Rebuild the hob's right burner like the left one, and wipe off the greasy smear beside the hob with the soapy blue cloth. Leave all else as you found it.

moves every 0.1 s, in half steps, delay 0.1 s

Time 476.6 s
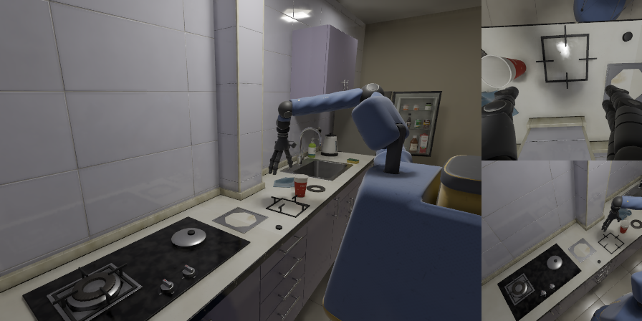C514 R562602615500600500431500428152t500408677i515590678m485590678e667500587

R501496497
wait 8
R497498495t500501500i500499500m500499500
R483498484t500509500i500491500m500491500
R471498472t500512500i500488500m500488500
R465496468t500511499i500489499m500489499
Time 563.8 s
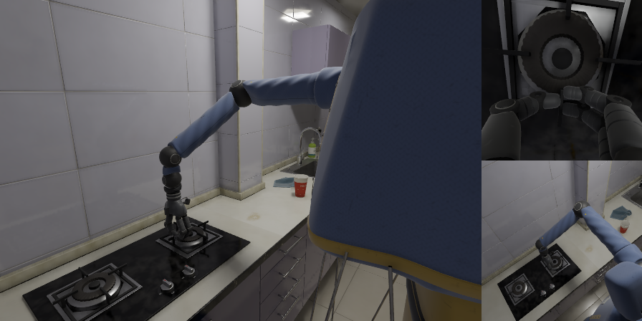C514 R434648502504600494579493440000t500488658i515510659m485510660e505495551

hold
R504500498t500510494i500489493m500490494
Rt500504498i500496498m500497498
Rt500499500i500501500m500501500
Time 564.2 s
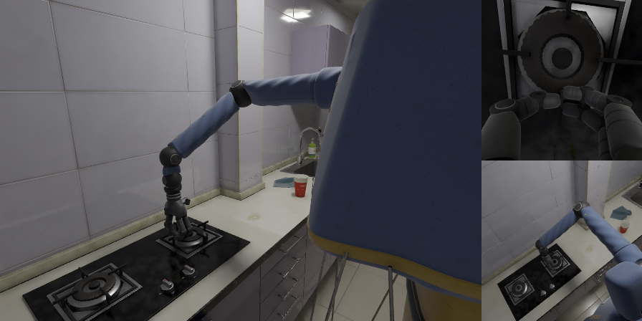C514 R434648502504600494579493439000t500487658i515510659m485510660e505495551

Rt500498500i500502500m500502500
Rt500497500i500503500m500503500
Rt500496499i500504499m500504499
Rt500493500i500507500m500508500
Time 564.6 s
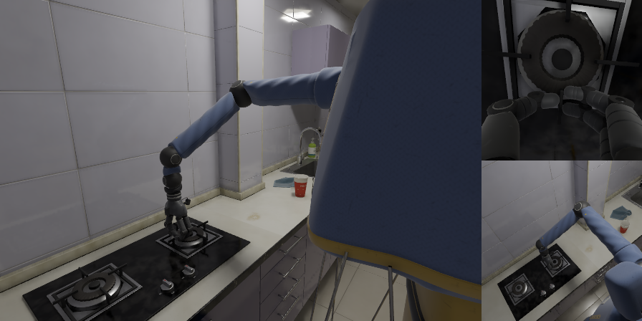C514 R434648502504600494579493439006t500484659i515513659m485513660e505496551

Rt500495500
Ri500504501
hold
hold
hold
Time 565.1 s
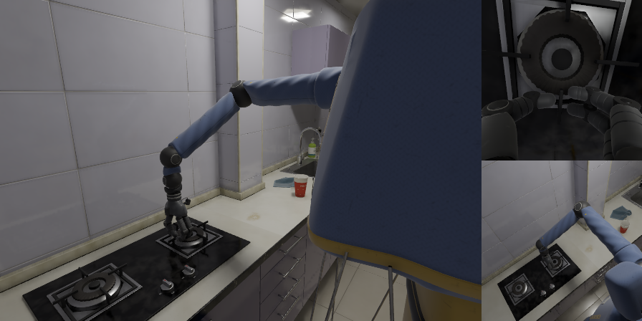C514 R434648502504600494579493440019t500478658i515519660m485520660e505496551

hold
hold
R504498498
hold
R503498496
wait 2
R502476499
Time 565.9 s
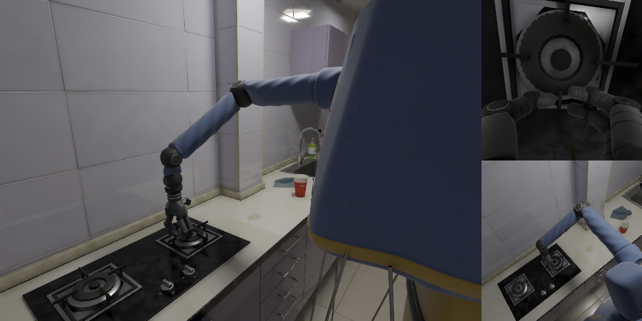C514 R434648502504600494579493440019t500478658i515519660m485520660e506496551

R504456500
R508444507
R515442517
R520434524
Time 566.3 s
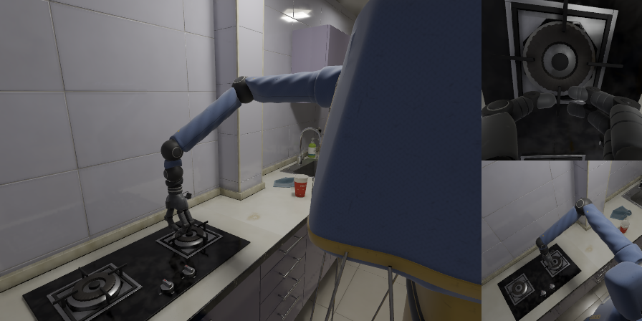C514 R435640504504600494579494440019t500478658i515519660m485520660e508491553

R524434526e534458526
R520444524e526462518
R517458516
R508476507
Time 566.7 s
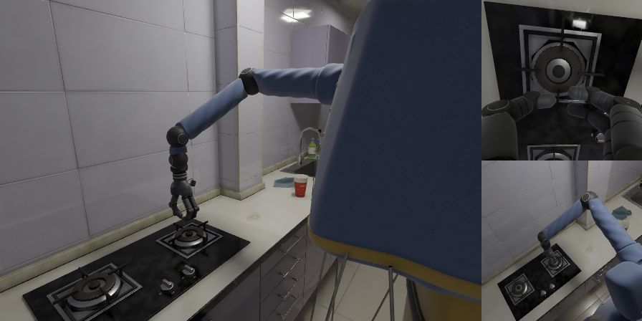C514 R439628509503600494579494440019t500478658i515519660m485520660e515482559

R502492499
hold
hold
Rt500500501i500501501
